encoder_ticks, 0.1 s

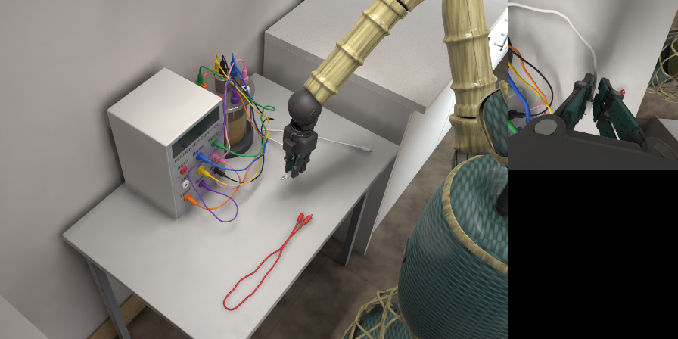R joints 158 27 22 132 -48 -45 -10, 535 -182 122, 2 2 -100, -86 50 0, 12. Torso joints 460. Base. Camera 357 805 1283, 19 -62 -76, -95 -31 2
3843,2359,2297,3550,1503,1540,1939,12,460,0,0,2048

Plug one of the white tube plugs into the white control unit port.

3833,2271,2318,3510,1596,1574,2102,0,460,0,0,2048
